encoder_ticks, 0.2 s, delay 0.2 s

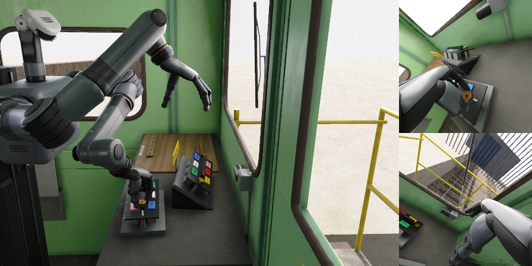R joints 80 65 -35 95 -108 99 -139, 562 -152 413, 0 0 -100, 100 0 0, 96, tips 17 -13 122, 29 106 123, 6 107 125, -18 107 121. L joints 107 -4 -93 79 95 -104 163, 427 -179 113, -1 2 -100, -46 -89 -1, 10, tips 16 -28 123, 25 -63 124, 6 -45 64, -14 -43 56. Torso joints 671. Base. Camera 655 -1095 639, -5 95 -31, 100 6 1
2962,2787,1650,3128,825,3178,465,96,17,-13,122,29,106,123,6,107,125,-18,107,121,3267,1997,993,2950,3124,866,3905,10,16,-28,123,25,-63,124,6,-45,64,-14,-43,56,671,0,0,2048

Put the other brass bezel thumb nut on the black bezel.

2963,2787,1650,3126,825,3179,465,96,17,-13,122,29,106,124,6,107,125,-18,107,121,3244,1987,996,2935,3104,856,3898,0,19,-44,119,24,-48,119,6,-45,64,-14,-43,56,670,0,0,2048
